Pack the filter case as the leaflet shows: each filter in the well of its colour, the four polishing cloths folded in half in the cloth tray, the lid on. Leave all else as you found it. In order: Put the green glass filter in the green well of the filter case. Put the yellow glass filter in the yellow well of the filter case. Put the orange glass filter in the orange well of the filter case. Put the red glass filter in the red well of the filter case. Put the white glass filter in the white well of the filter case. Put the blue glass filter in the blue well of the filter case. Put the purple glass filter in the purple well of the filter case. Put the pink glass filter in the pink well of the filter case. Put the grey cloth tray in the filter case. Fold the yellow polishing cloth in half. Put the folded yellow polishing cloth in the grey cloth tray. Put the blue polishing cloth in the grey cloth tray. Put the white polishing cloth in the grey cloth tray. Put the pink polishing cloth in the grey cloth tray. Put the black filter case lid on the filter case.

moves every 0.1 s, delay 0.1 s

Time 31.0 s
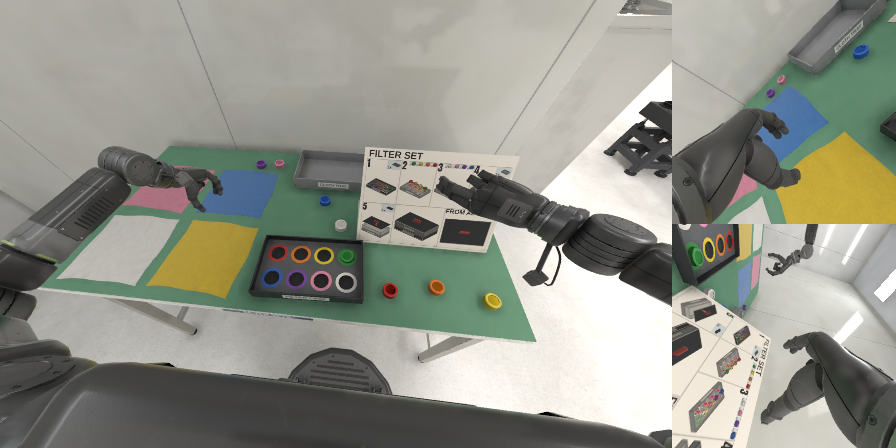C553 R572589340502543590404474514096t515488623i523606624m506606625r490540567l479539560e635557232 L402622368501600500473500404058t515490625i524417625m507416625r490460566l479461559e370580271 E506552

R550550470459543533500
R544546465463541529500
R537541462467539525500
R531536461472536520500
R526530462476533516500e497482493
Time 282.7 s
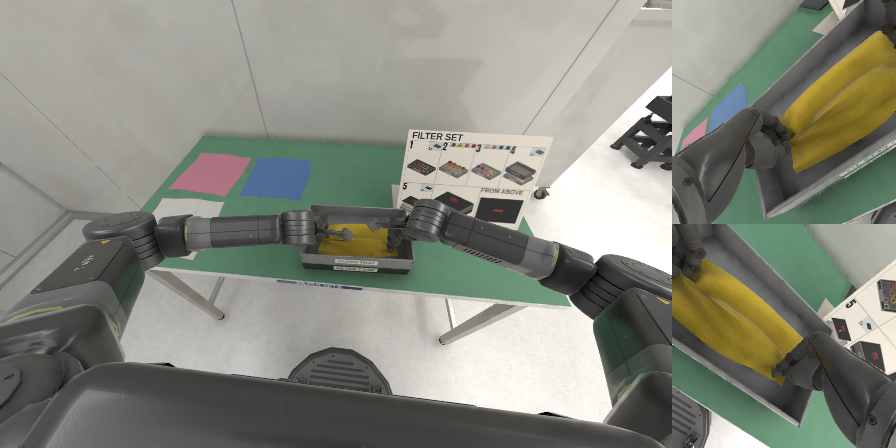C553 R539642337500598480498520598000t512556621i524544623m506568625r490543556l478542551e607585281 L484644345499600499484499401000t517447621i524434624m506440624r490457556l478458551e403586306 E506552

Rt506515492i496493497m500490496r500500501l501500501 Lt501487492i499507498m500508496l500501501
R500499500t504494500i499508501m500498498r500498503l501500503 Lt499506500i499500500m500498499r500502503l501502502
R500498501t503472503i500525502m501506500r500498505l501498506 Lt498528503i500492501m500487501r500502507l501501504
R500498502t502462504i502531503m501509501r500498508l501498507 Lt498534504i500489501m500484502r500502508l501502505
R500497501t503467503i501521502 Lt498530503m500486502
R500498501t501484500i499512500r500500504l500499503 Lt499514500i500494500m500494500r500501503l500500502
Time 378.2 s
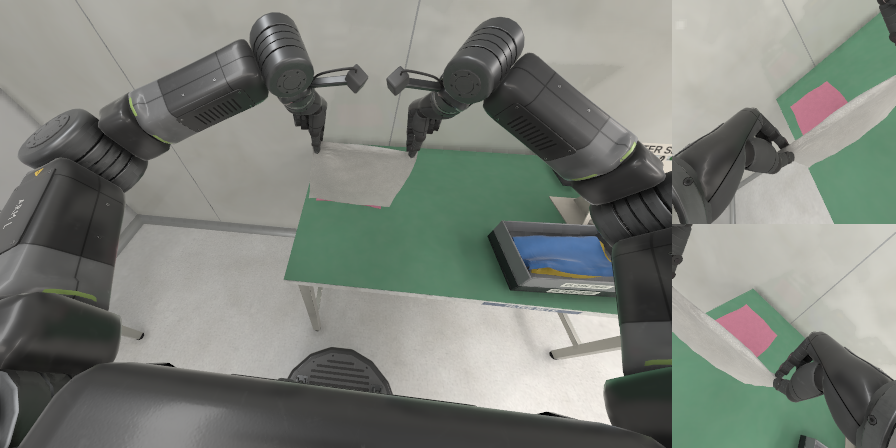C553 R540575363500600500497500600000t515534625i518546624m506545563r490543556l478542551e601557296 L486575366500600500486500401000t515463625i517448626m507455563r490457556l478459551e410549317 E506552

hold
R500499499
hold
hold
hold
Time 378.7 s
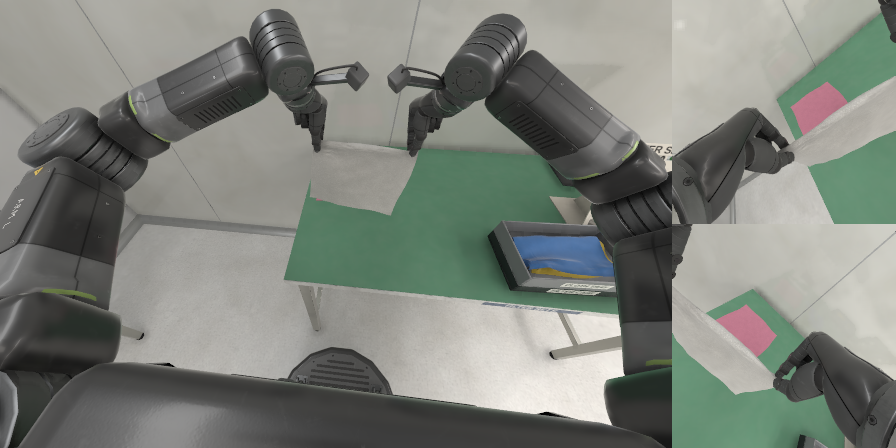C553 R540575363500600500497500600000t515534625i518546624m506545563r490543556l478542551e601556296 L486575366500600500486500401000t515463625i517448626m507455563r490457556l478459551e410549317 E506552

hold
B500499500
B500494500
B500488500
B499481500
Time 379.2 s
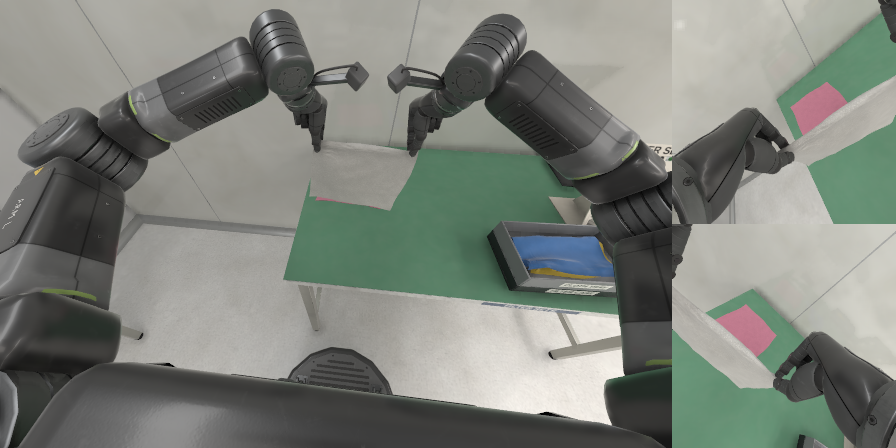C553 R540575363500600500497500600000t515534625i518546624m506545563r490543556l478542551e601556296 L486575366500600500486500401000t515463625i517448626m507455563r490457556l478459551e411549317 E506552

B499475500
B499468500
B499462500
B499456500
B499452500
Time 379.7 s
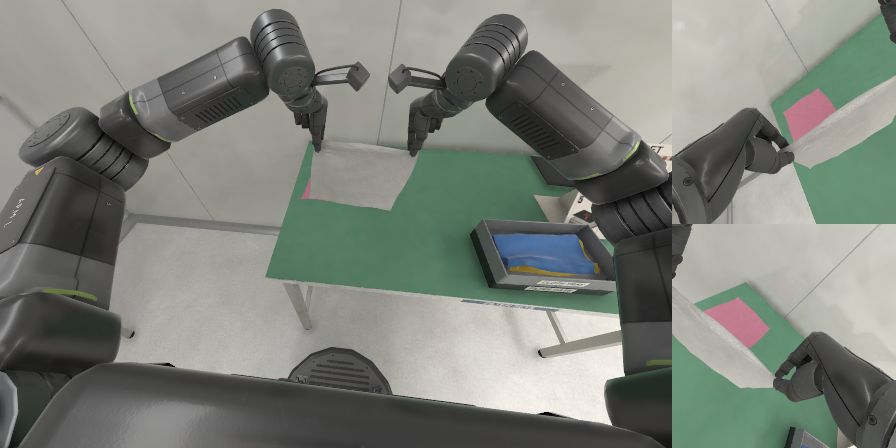C553 R540575363500600500497500600000t515534625i518546624m506545563r490543556l478542551e600556296 L487575366500600500486500401000t515463625i517448626m507455563r490457556l478459551e409549317 E506552

B499447500
B499444500
B498439500
B498437500
B498434500
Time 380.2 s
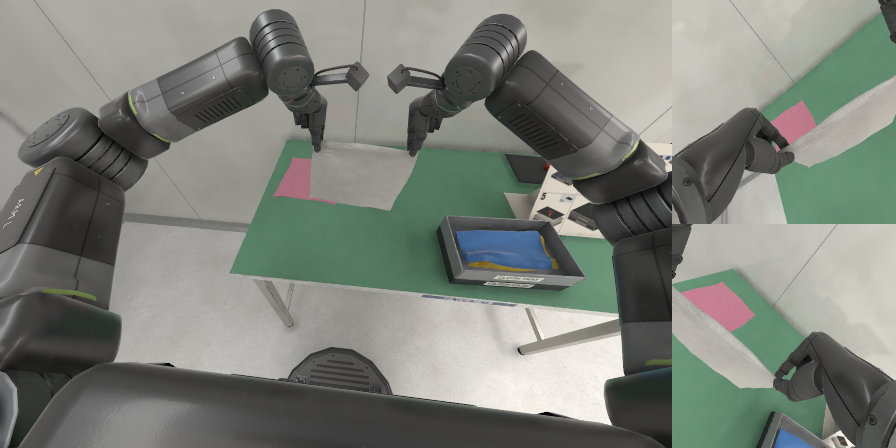C553 R540575363500600500497500600000t515534625i518546624m506545563r490543556l478542551e598556296 L486575366500600500486500401000t515463625i517448626m507455563r490457556l478459551e407549317 E506552

B498432500
B498430500
B498430500
B499431500
B498431500
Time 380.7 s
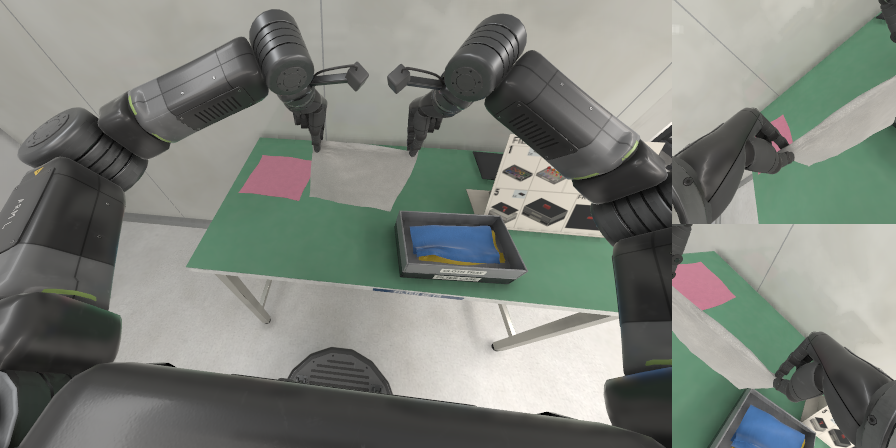C553 R540575363500600500497500600000t515534625i518546624m506545563r490543556l478542551e597556296 L486575366500600500486500401000t515463625i517448626m507455563r490457556l478459551e406549318 E506552

B498431500
B498434500
B499437500
B499439500
B498443500
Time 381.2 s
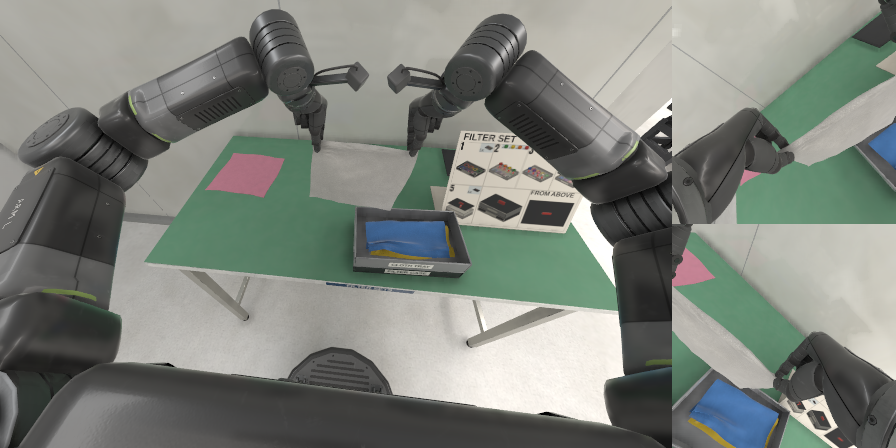C553 R540575363500600500497500600000t515534625i518546624m506545563r490543556l478542551e597556297 L486575366500600500486500401000t515463625i517448626m507455563r490457556l478459551e407549318 E506552

B498447500
B499453500
B499457500
B499463500
B499469500
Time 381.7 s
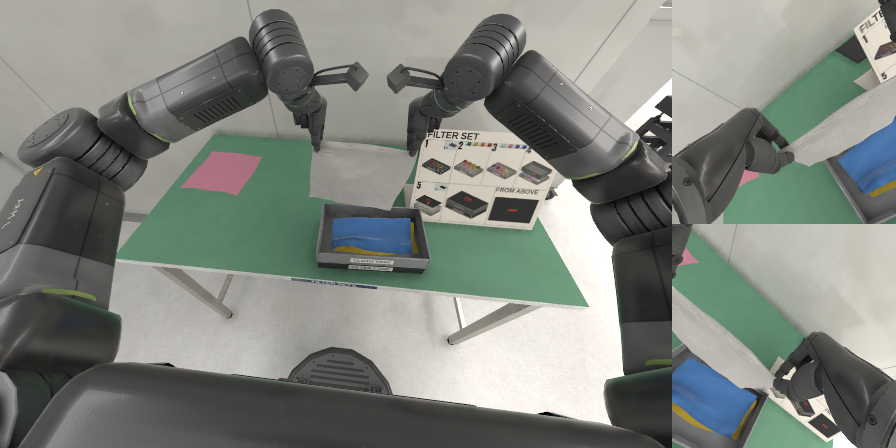C553 R539575363500600500497500600000t515534625i518546624m506545563r490543556l478542551e598556296 L486575366500600500486500401000t515463625i517448626m507455563r490457556l478459551e407549317 E506552

B500475500
B500481500
B499487500
hold
hold
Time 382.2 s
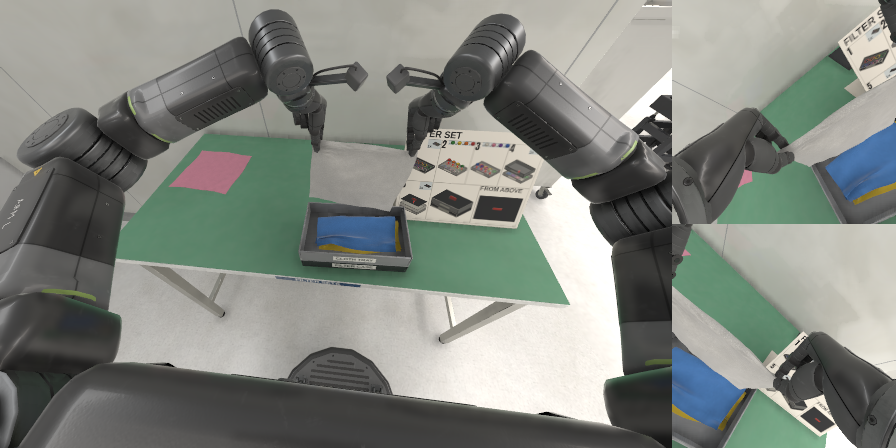C553 R539575363500600500497500600000t515534625i518546624m506545563r490543556l478542551e599556296 L486575366500600500486500401000t515463625i517448626m507455563r490457556l478459551e409549317 E506552

hold
hold
hold
hold
hold
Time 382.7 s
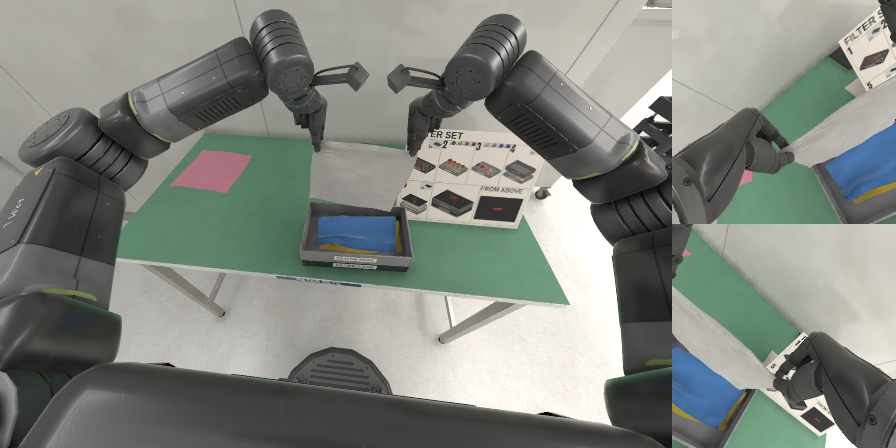C553 R540575363500600500497500600000t515534625i518546624m506545563r490543556l478542551e601556296 L486575366500600500486500401000t515463625i517448626m507455563r490457556l478459551e411549317 E506552

hold
hold
L499499499
hold
R500501499 L500503499
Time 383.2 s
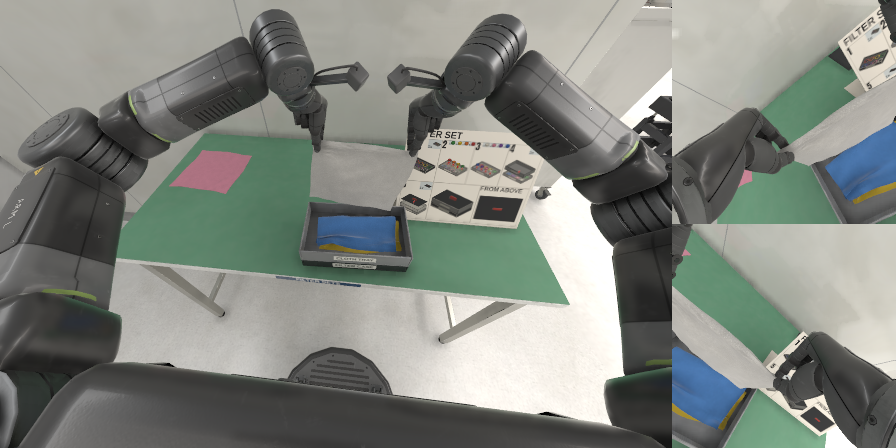C553 R540575363500600500497500600000t515534625i518546624m506545563r490543556l478542551e601556296 L486575366500600500486500401000t515463625i517448626m507455563r490457556l478459551e410549317 E506552

R500504500 L500507498
R500508501 L500514497
R500512502 L499519497
R499513502 L499523496500501500500
R499514502500501500500 L499524496
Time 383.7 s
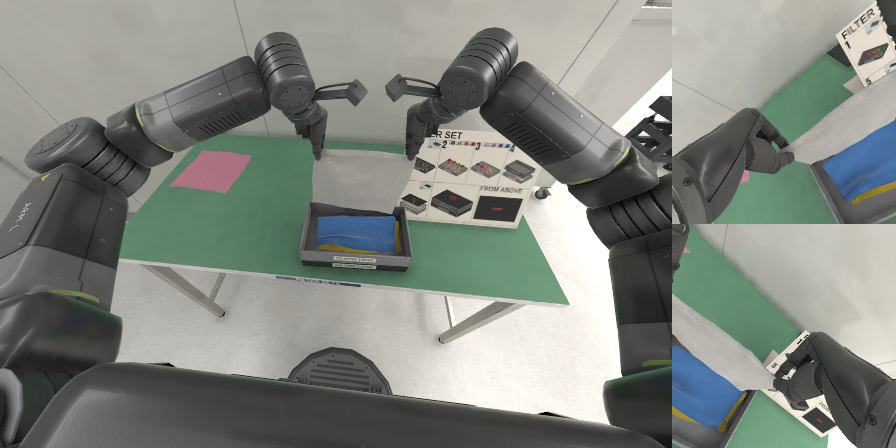C553 R540579364500600500497500600000t515534625i518546624m506545563r490543556l478542551e601558296 L486581366500600500486500401000t515463625i517448626m507455563r490457556l478459551e409551317 E506552

R500513501 L500522496
R500514500 L500520497
R500514498 L500518496
R500515496 L500516495
R500514492 L499515492
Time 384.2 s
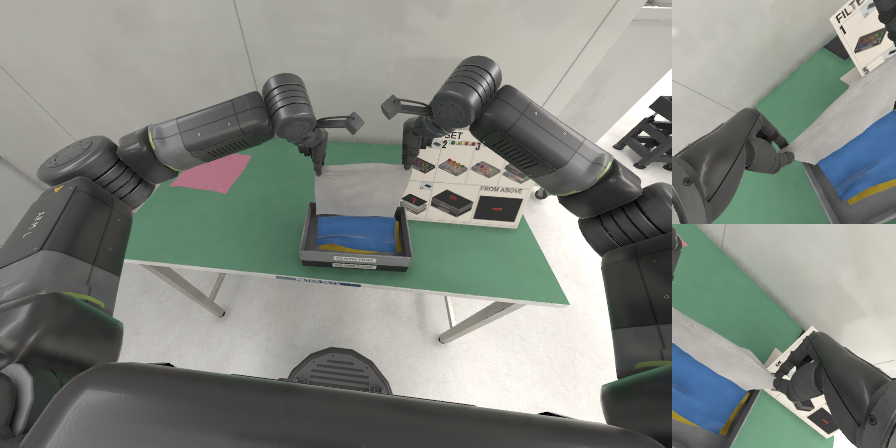C553 R540587364500600500498500600000t515534625i518546624m506545563r490543556l478542551e601562295 L486592364500600500485500401000t515463625i517448626m507455563r490457556l478459551e408558316 E506552

R499513487 L499513488
R498512483 L499513485e494504497
R499512482 L499512483
R499514481 L498513483
R499516481 L498516482
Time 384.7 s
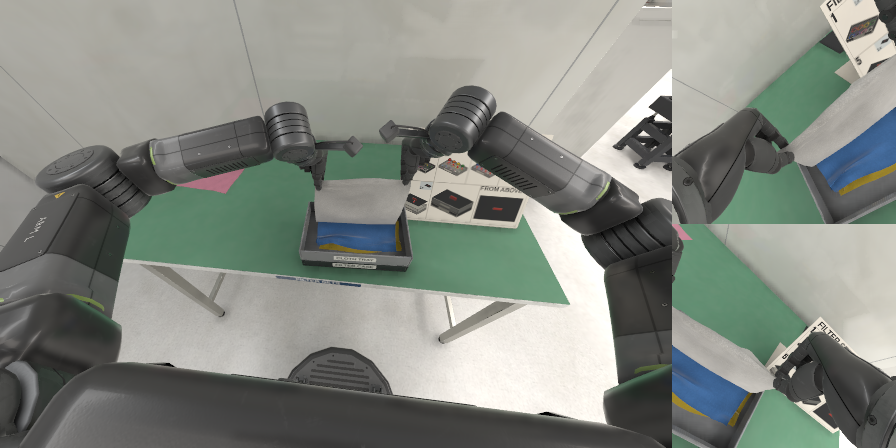C553 R539593358500600500498500600000t515534625i518546624m506545563r490543556l478542551e604566292 L486599358500600500485500401000t515463625i517448626m507455563r490457556l478459551e406560315 E506552

R499518480 L499518482
R498519480e507507491 L499519481
R498519480 L499518482
R499518481 L498518482
R499519480 L498519482
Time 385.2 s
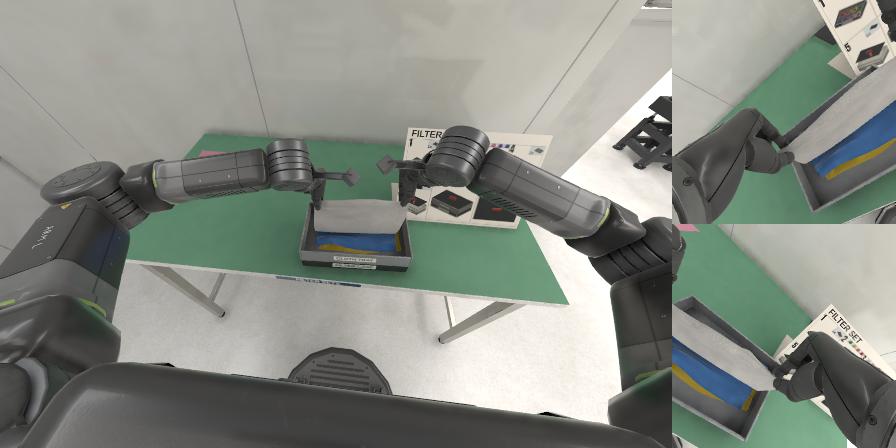C553 R539602349500600500498500600000t515534625i518546624m506545563r490543556l478542551e608571288 L485608350500600500485500401000t515463625i517448626m507455563r490457556l478459551e403566313 E506552

R499518481 L499519482
R499518481 L499519482
R498518481 L499518482
R499518480 L498519481
R499518481 L499518482
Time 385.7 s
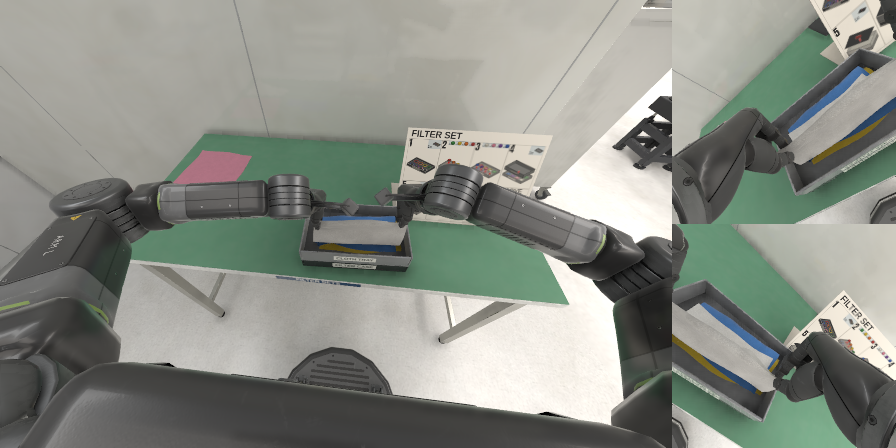C553 R538613339500600500498500600000t515534625i518546624m506545563r490543556l478542551e610576283 L485619341500600500485500401000t515463625i517448626m507455563r490457556l478459551e402572310 E506552

R499515484 L499515485
R499511488 L499510489
R499505493 L499505494
hold
R500499499
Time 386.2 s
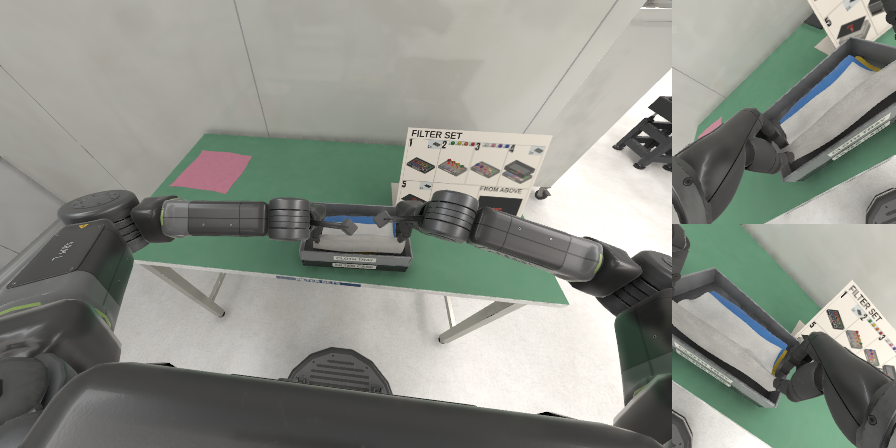C553 R538619334500600500498500600000t515534625i518546624m506545563r490543556l478542551e612580280 L484625336500600500485500401000t515463625i517448626m507455563r490457556l478459551e401576309 E506552

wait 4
R500501502 L500501502
R500504506 L500503505e499498501
R500508511 L500505508e500498501
R500511515 L500506511
R500512517 L500507513
